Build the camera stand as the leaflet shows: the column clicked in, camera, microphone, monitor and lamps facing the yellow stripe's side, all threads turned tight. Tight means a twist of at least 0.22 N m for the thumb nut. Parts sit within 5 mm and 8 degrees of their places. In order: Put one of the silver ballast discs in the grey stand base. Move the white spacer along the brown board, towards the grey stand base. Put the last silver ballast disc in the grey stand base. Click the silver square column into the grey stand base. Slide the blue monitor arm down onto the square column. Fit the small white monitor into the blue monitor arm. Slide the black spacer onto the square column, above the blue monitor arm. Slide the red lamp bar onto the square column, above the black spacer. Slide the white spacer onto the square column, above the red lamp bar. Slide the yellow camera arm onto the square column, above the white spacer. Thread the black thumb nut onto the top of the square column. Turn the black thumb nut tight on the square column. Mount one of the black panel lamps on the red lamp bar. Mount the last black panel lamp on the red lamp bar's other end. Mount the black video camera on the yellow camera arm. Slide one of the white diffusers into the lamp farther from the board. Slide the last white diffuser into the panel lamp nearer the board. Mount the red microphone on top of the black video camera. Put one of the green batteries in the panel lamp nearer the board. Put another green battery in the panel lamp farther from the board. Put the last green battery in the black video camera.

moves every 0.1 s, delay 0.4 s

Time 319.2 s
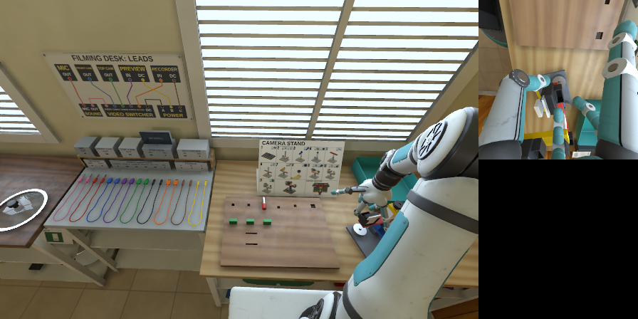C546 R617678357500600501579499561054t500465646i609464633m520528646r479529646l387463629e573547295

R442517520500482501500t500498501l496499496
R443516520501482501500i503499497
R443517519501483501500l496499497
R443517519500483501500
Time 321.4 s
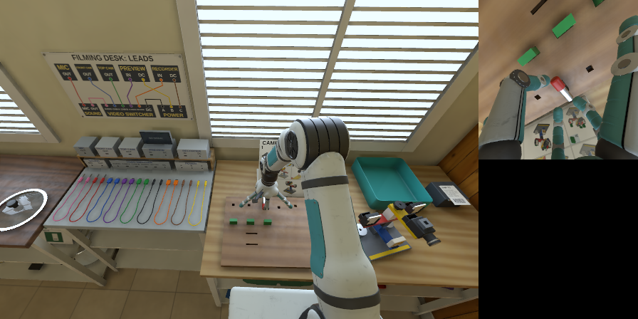C546 R529714388500600500502500600054t500465647i613463629m520528646r479528646l387464629e537570327

R500505499
R501513499
R501519499
R501521499
R500517499
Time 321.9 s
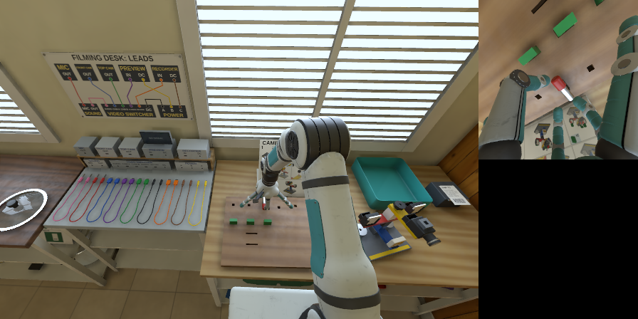C546 R529714388500600500503500600054t500465647i613463629m520528646r479528646l387464629e537570327

R500511499
R501505499
hold
hold
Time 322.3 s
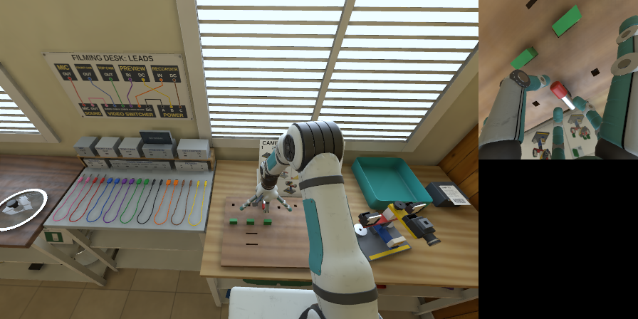C546 R529720388500600500502500600054t500465647i613463629m520528646r479528646l387464629e537575330

hold
Rt500504500m499498501r502498501
Rt500507500m497495501r504495501
Rt500510500m495492500r506493500
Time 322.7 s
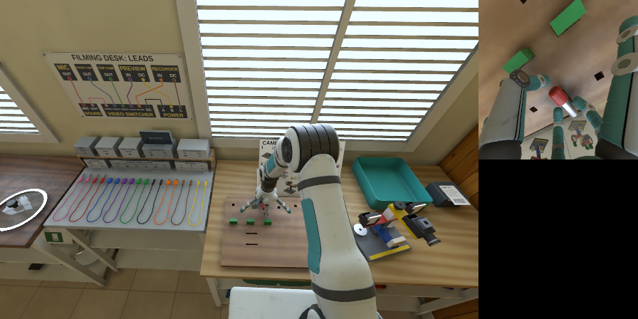C546 R529725388500600500502500600054t500465647i613463629m520528646r479528646l387464629e536578332

Rt500511500m493490500r507491500
Rt500506500m496495500r504495500
Rm499499499r501499499
Rt500504497i499500502m497497497r503497497l502500502
Rt500509495i496501504m494493495r506493495l506502505
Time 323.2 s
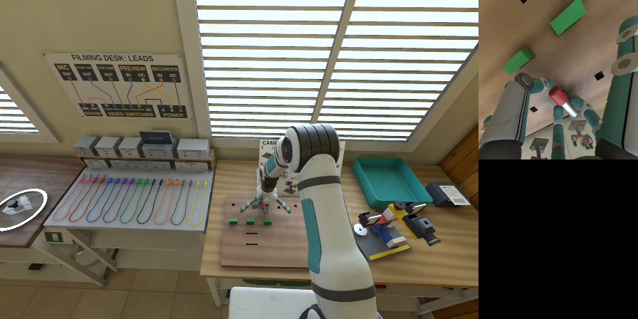C546 R529725388500600500502500600040t500473647i613463629m517523647r483523647l387464629e537577332

Rt500512493i494502505m492490494r508491494
Rt500509495i493503506m492492495r507492495l506502505
R501494499i493503506r507493496l506502505
R501485499i496501503m492493496l506502505
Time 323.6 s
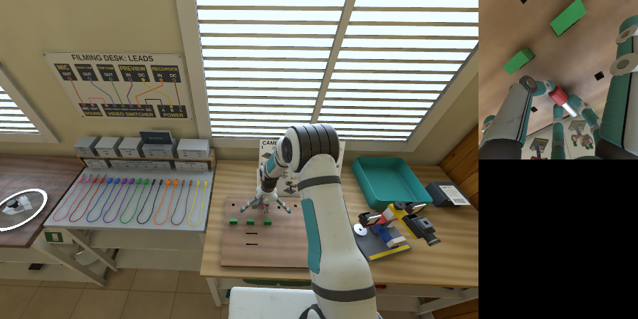C546 R529725388500600500502500600033t500478646i613463629m516520646r485520646l387463629e537577332

R502475498i498500502r508493496l506502504
R506469497l506502504
R516467495500499500500l507502504
R529469491500498500500i499501501m491493495l507502504
